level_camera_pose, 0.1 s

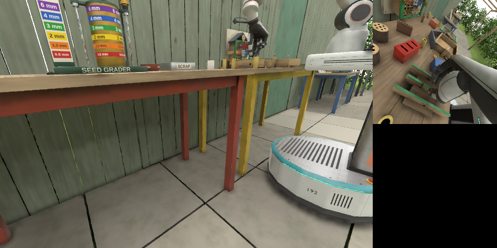R 480 -90 1220, -1 100 1, 77 0 63, 19, tips 21 46 176, 34 87 178, 9 86 178, -14 57 94, -30 55 85. Base. Camera 807, -1 33 94, 100 2 0
R620477555499600501577500563019t500500500i500500500m500500500r500500500l500500500 B500500500

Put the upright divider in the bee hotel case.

R620478555499600501577500563019l501500500
